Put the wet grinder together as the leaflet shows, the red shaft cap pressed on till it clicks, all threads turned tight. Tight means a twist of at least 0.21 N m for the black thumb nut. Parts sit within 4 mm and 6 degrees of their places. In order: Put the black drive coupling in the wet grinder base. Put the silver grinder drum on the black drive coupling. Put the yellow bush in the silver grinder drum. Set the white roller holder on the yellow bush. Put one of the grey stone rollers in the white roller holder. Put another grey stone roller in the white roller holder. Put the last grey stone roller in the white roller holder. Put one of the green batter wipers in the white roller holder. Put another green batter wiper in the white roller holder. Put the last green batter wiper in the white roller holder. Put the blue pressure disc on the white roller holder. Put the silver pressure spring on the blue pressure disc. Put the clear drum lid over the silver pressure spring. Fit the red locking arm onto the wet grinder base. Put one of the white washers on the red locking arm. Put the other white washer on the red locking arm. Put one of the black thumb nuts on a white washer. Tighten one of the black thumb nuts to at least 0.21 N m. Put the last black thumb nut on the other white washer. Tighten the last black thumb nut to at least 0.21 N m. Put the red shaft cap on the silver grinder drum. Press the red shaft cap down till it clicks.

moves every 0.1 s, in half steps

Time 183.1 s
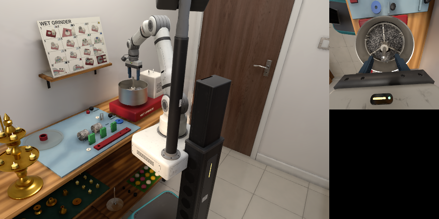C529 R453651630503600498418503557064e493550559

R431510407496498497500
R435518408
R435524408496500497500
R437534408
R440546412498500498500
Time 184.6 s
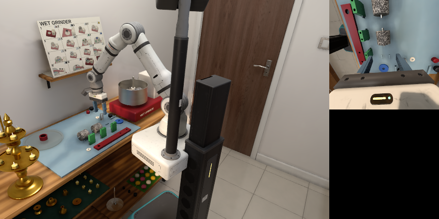C529 R410686566510599493419512557068e460559543

R464544447498500500500
R476532463
R489516482498500500500
R497506493
hold
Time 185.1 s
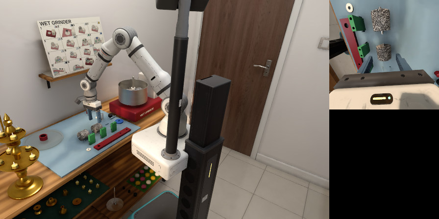C529 R405694558511599492419513557068e453564540

hold
hold
R502510500
R502524498
R504536499500502500500
R505540497
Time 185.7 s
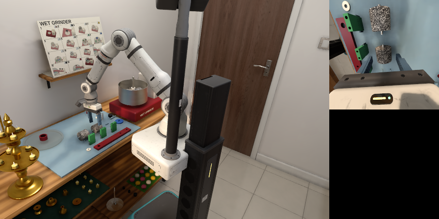C529 R405699558511599492419513558068e451566541

R507540497
R505540497
R505534497
R503526496
R502514498
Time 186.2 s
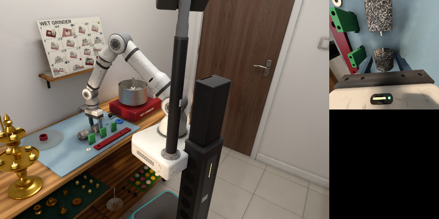C529 R406707557511599492419513558068e447571543

hold
hold
R500500500500500500460
R500500500500500500460
R500500500500500500460
R500498500500500500460
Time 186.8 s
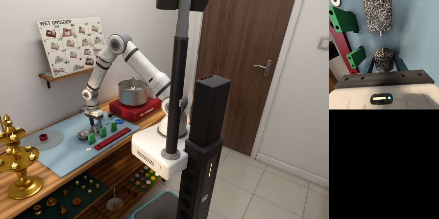C529 R406708557511599492419513558054e447571543

R498498500500500500460
R500498500500500500490
R500498500500500500490
R500500500500500500490
hold
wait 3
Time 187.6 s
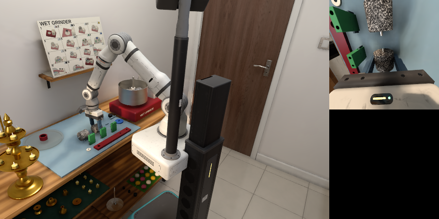C529 R406708557511599492420514558053e447571543

R500472502
R501444504502502500500
R507412517502506502500
R517398533502514502500
R525398555502522502500
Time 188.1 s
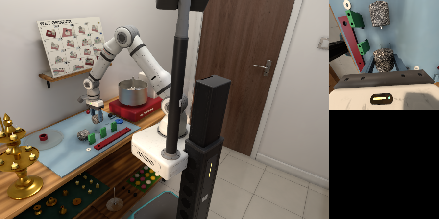C529 R408690562509599493423512563053e456562541

R533408569504528503500
R535418577504530503500
R537422581504532503500
R538424584504534503500
R540426586504536501500
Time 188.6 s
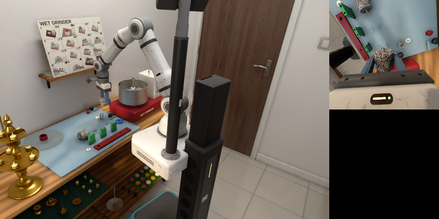C529 R417670581504600493443508582053e472553545

R540426586504536501500
R538428586504536501500
R540430588504536503500
R541432590504536501500
R543438593504536501500
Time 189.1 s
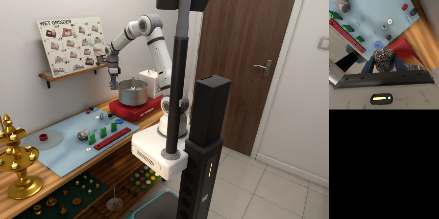C529 R427653604502600495472505596053e483549549

R544446595504536501500
R548458598504538501500
R550474600504538501500
R545498591504534499500
R538522576504526499500
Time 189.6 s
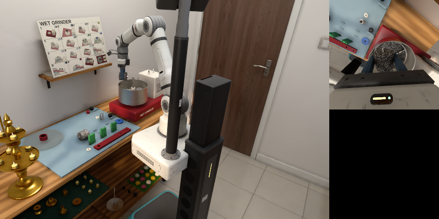C529 R438647628500600498503502600053e487551557

R524546549504518499500
R514566527504510501500
R505580509
R502584500
R500570498
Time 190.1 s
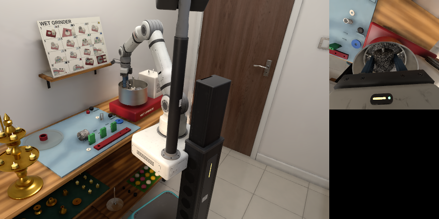C529 R441665633500600500509500600053e484557566

R500552498
R500526498
hold
hold
hold
